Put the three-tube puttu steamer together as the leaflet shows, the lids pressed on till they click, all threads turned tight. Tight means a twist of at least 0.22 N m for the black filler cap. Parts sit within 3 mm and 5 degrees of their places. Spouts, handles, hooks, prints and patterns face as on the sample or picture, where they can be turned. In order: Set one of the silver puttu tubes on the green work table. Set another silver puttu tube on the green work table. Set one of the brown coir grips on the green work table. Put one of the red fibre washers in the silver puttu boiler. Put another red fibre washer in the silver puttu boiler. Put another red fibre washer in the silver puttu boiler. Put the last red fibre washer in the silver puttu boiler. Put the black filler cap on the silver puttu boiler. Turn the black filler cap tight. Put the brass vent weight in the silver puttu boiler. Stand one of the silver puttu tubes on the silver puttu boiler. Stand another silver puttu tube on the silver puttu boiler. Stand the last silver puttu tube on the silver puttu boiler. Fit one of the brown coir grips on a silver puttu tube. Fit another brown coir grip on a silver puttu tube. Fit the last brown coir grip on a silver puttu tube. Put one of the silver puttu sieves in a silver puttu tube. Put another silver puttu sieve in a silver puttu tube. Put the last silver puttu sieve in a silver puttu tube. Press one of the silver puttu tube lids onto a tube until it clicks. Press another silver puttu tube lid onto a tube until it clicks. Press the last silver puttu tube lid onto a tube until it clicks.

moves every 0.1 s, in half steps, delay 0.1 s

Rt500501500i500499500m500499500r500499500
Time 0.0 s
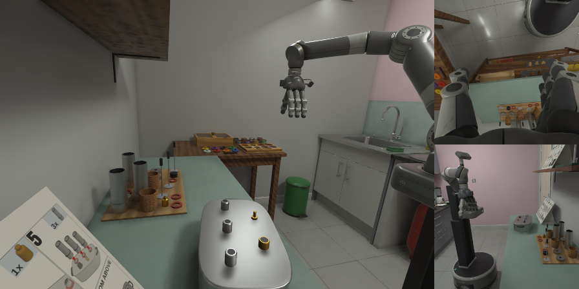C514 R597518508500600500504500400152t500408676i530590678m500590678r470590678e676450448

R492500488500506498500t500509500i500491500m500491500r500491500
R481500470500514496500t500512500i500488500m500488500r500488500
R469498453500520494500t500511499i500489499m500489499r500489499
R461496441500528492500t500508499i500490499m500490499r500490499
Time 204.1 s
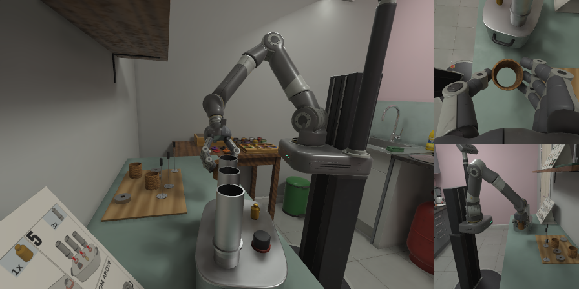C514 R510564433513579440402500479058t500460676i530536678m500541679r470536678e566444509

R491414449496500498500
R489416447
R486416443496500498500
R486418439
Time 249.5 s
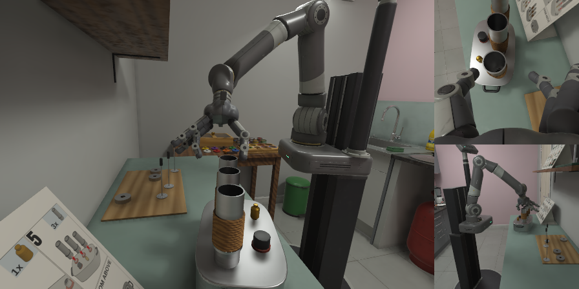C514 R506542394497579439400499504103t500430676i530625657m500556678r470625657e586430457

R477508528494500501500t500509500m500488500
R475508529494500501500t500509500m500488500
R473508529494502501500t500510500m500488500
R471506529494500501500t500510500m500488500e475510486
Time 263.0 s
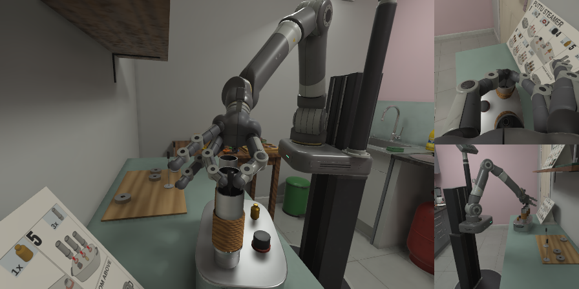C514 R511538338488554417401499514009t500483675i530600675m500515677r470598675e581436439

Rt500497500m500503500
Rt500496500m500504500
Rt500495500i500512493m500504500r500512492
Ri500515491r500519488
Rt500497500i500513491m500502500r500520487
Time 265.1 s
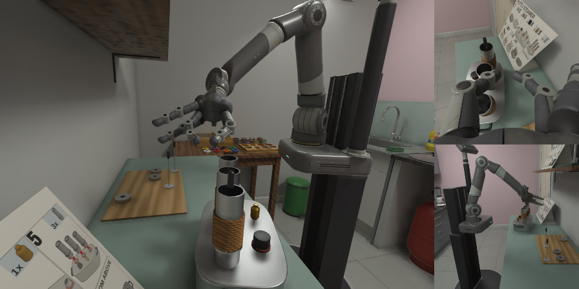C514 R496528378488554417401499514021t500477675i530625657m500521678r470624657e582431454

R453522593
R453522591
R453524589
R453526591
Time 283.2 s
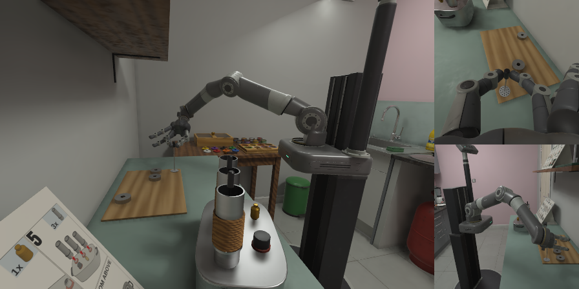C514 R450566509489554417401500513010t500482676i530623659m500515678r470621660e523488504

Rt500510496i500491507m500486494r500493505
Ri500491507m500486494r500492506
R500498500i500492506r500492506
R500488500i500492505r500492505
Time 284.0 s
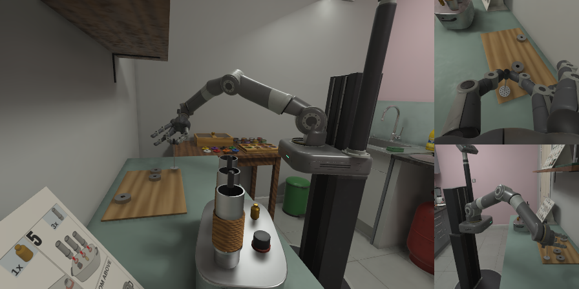C514 R450561509489554417401500513007t500484675i530606671m500513677r470607671e524485504

R500450500i500501499r500502499
R500470500i500501499r500498501
Ri500499500r500497502
Rr500499501
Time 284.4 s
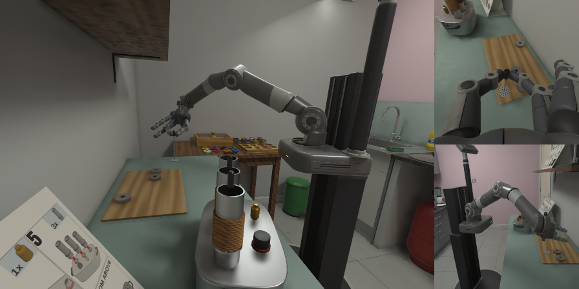C514 R450551509489555417401500513007t500484675i530603673m500513677r470607671e526480504

Ri500497502r500499500
R504498500i500496502r500500499
R517490488
R531480473i500499500r500497501e513456467
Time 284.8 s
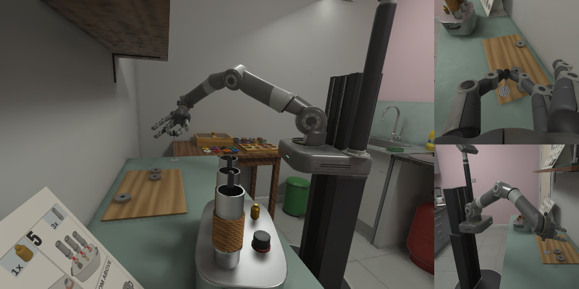C514 R450551509489554417401500513007t500484675i530600675m500513677r470603673e526480504

R542470456i500499500r500494503
R547464443i500499500r500493504
R549458431500502498500i500497501r500494503
R548454421
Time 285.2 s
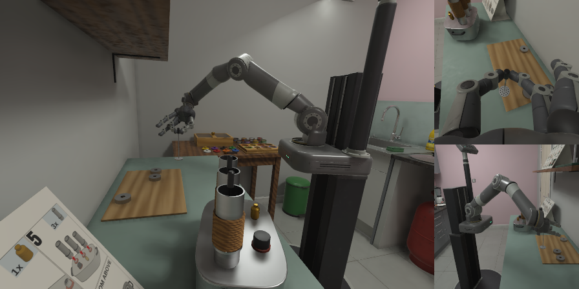C514 R459545500488554417401499514007t500484675i530597676m500513677r470599675e531467495

R546454413500500500500
R542454413502502500500e554436434
R540452414e558442436
R537452412500502498500e563446447
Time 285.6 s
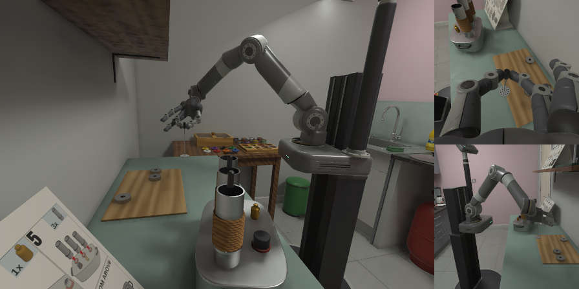C514 R469535482486555417401499516007t500484675i530595676m500513677r470595676e543451480

R535452412e570450455
R536450414500502500500e576454460
R537450412500502500500
R537452412498502498500
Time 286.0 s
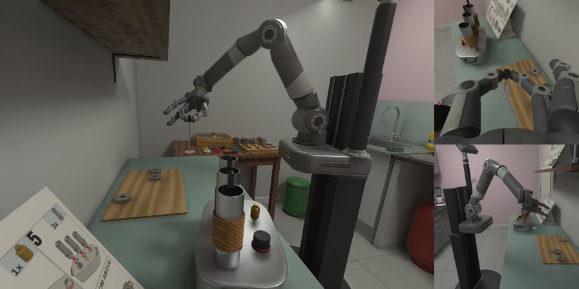C514 R477524462484555418402499519007t500484675i530595676m500513677r470595676e559439469

R538454416498502500500
R538454414500502500500
R541454411500502500500
R542456413500502500500
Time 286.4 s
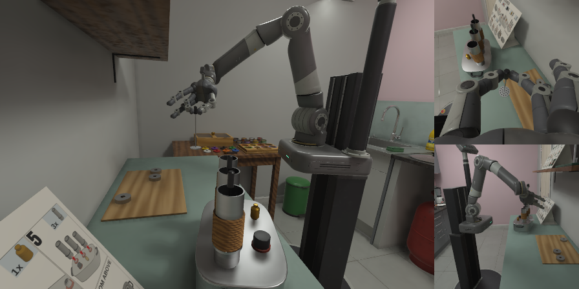C514 R485514443482555418402500521007t500484675i530595676m500513677r470595676e579431467

R544458415
R546460415
R548464413
R549468411
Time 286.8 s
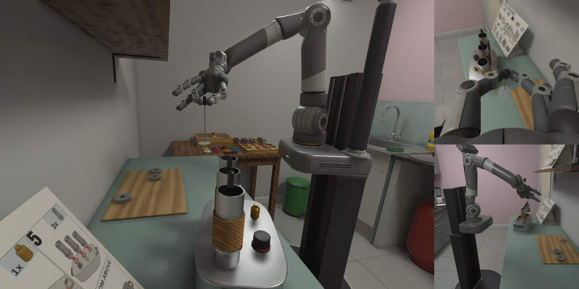C514 R495505423482555418402500522007t500484675i530595676m500513677r470595676e598427473

R552476412
R552480412
R546490415
R538500422
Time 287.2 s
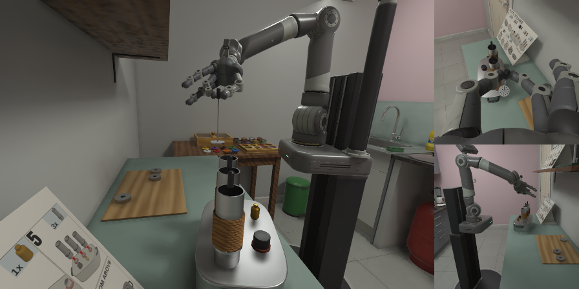C514 R506499403482555418402500522007t500484675i530595676m500513677r470595676e610427479

R525512433
R515516450
R507512473
R501504492
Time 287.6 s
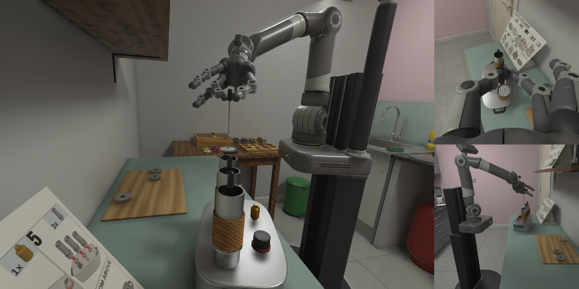C514 R513501388482555418402500522007t500484675i530595676m500513677r470595676e610427479

hold
hold
hold
hold
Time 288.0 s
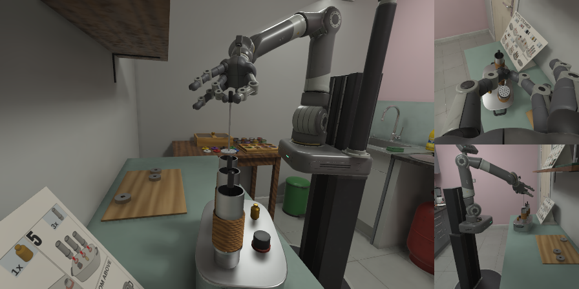C514 R513502387482555418402500522007t500484675i530595676m500513677r470595676e610427479

hold
R500508502
R500514502
R500514500
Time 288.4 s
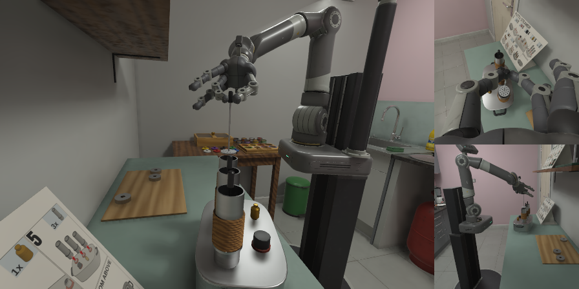C514 R513502387482555418402500522007t500484675i530595676m500513677r470595676e610427479

R500512500
R500514500
R500514500
R500514500
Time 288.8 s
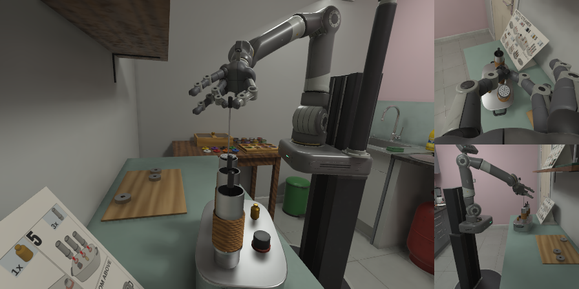C514 R513506387482555418402500522007t500484675i530595676m500513677r470595676e609427478

R500516500
R500526500
R500536500
R502548500
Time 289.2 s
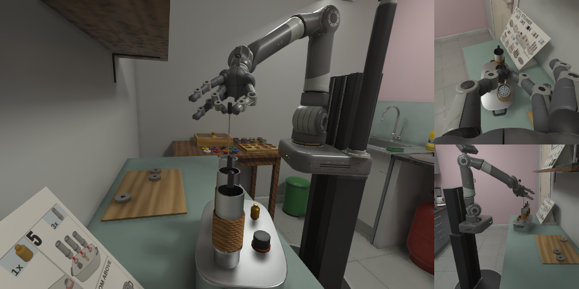C514 R513510387482554418402500522007t500484675i530595676m500513677r470595676e607427476

R502558500
R500562500
R500560502
R502554502502500500500
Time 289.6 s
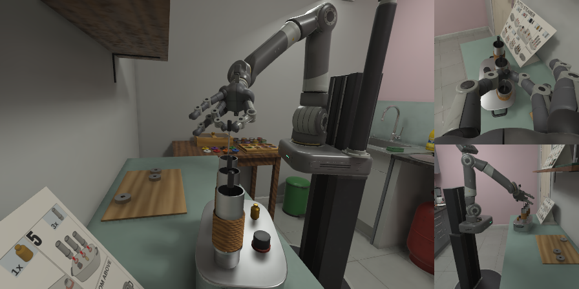C514 R513522387482554418402500522007t500484675i530595676m500513677r470595676e601427471

R500546500
R500540500
R500534500
R502526500
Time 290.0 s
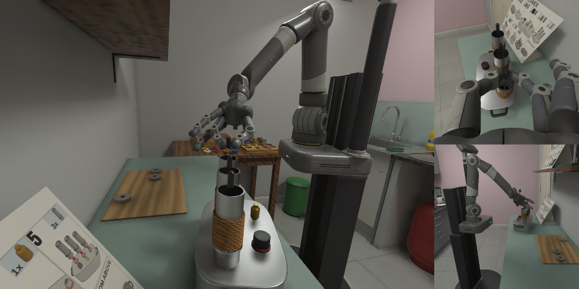C514 R513533387482555419402500522007t500484675i530595676m500513677r470595676e594428466

R502520500
R500510500
hold
hold
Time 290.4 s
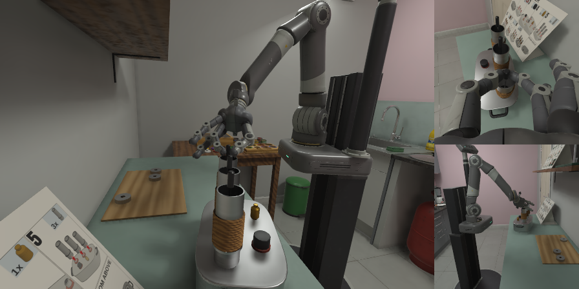C514 R513538387482555418402500522007t500484675i530595676m500513677r470595676e591428463

R500500500500500502500t500507497m500490496
Rt500502499m500497499
Rt500499500m500501500
Rt500498500m500502500
Rt500497500m500503500
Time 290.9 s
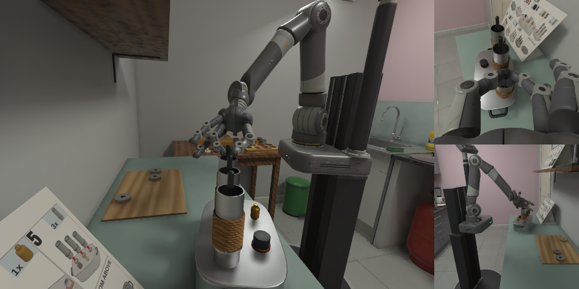C514 R513538387481555419402499522009t500482675i530595676m500515678r470595676e591428463

Rt500496500m500504500
Rt500495500i500514492m500505500r500514492
Ri500517491r500519489
Ri500517490m500503500r500523485
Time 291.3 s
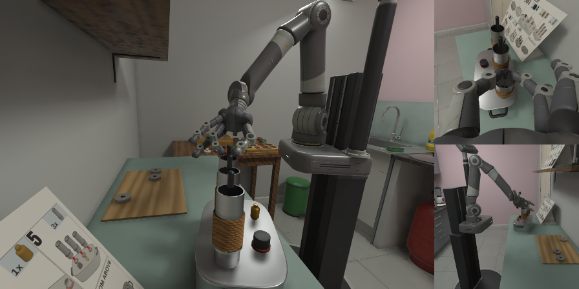C514 R513538387481555419402499522018t500478675i530601673m500519678r470602673e591428463

Ri500515490r500517488
R500498500i500513490r500511492
R500482500i500510492r500506495
R500462502i500506495
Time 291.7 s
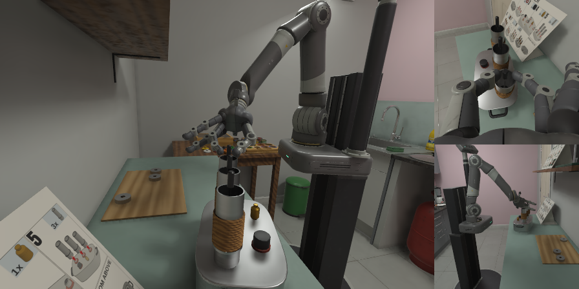C514 R513537387481555419402499522022t500476675i530620661m500521678r470623659e591428463

R499454506502502500500
R493456513r500501499
R480466524502506500500
R466478540504510498500
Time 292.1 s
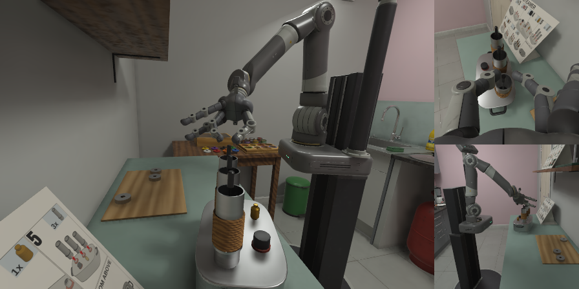C514 R512528389480556419403499523022t500476675i530624657m500521678r470624657e598427469

R449488553506512497500
R436494559506516499500
R424502560508518497500
R417510559508520497500
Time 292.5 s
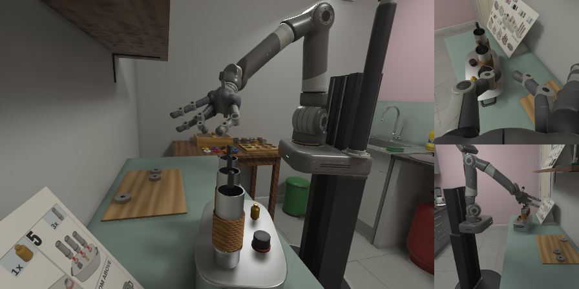C514 R499525401472559424406499534022t500476675i530625657m500521678r470624657e598427470

R411520553508522497500
R410524545510524497500e450510465
R410530541510524497500
R409534537510524497500
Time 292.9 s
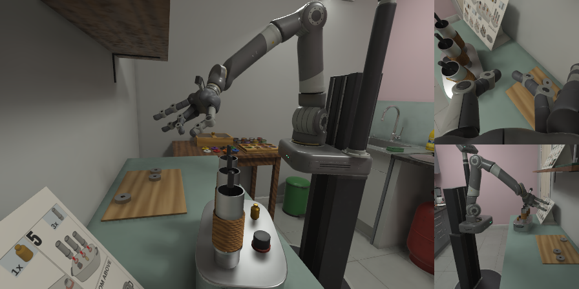C514 R479530412463565434413499549022t500476675i530625657m500521678r470624657e588429464

R407538537510526497500
R409540533508524495500
R410544527508524495500
R410548527510524495500
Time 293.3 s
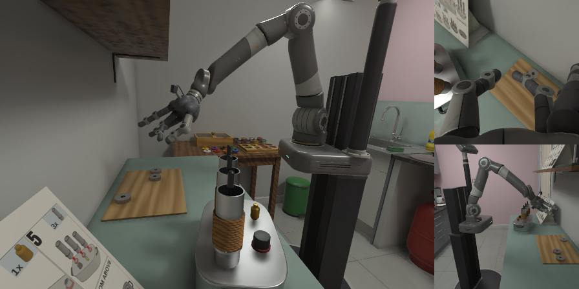C514 R459539421455571446423500563022t500476675i530625657m500521678r470624657e574434455

R414552525508524495500
R414554523508524497500e435550452
R418560520508524495500
R421568514506522495500
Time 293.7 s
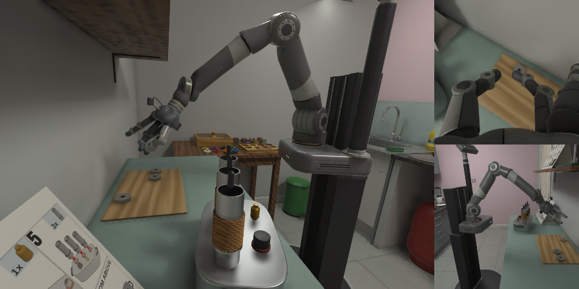C514 R439551427450576458435499576022t500476675i530625657m500521678r470624657e558443446

R427576511506520497500
R436582506506518497500
R448582501504514498500
R462580498
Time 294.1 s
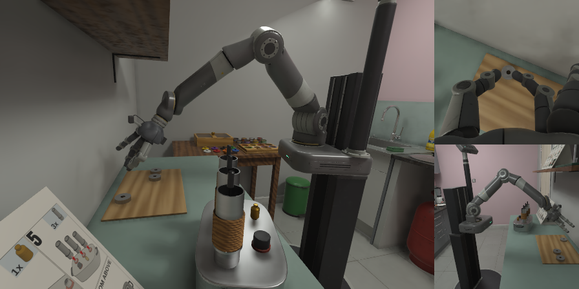C514 R424568429449580469446498584022t500476675i530625657m500521678r470624657e543458437

R474570497
R481556496500502502500e473540493
R491532495e487524491
R500510496e496506496
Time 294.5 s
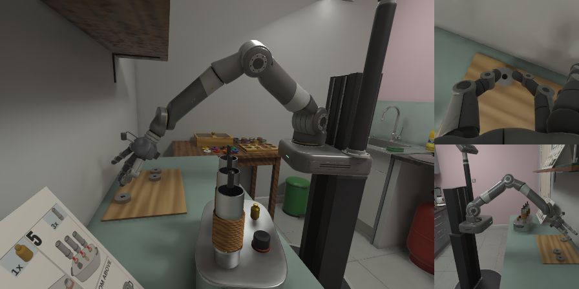C514 R418582429448580470448498585022t500476675i530625657m500521678r470624657e534470436

hold
hold
R500508498t500495500m500505500
R500514500t500487500m500513500
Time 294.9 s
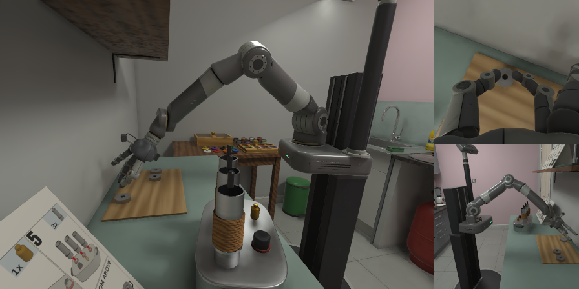C514 R418583428448580470448497585022t500476675i530625657m500522678r470624657e534470435

R500518502t500479500m500521500
R500520500t500481500m500519500
R500522500
R500520500t500493500
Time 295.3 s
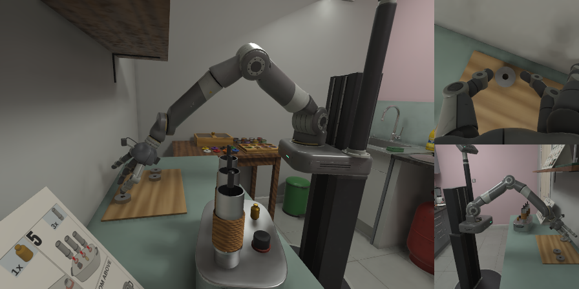C514 R418587428448580470448497585061t500458676i530625657m500542678r470624657e532472435

R500518502
R500518500
R500518500
R500516500
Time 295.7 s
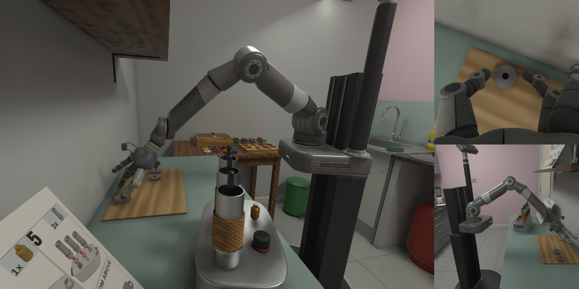C514 R418591428448580470448498585068t500453676i530625657m500545678r470624657e531475436

R500516500
R500514500
R500512500
R502512500
